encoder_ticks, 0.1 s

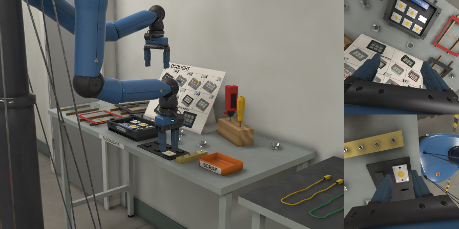R joints 17 -13 100 0 -87 -92, 336 -294 40, 0 0 -100, -96 26 0, 46. L joints -24 45 64 0 -109 24, 624 -22 292, 0 0 -100, 0 100 0, 94. Torso joints 816. Base. Camera -870 -1159 557, 79 56 -26, 58 -82 0
2242,1895,3188,2047,1063,1004,46,1780,2556,2778,2048,809,2316,94,816,0,0,2048

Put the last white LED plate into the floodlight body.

2241,1900,3158,2047,1089,1005,46,1780,2556,2779,2048,809,2316,94,816,0,0,2048
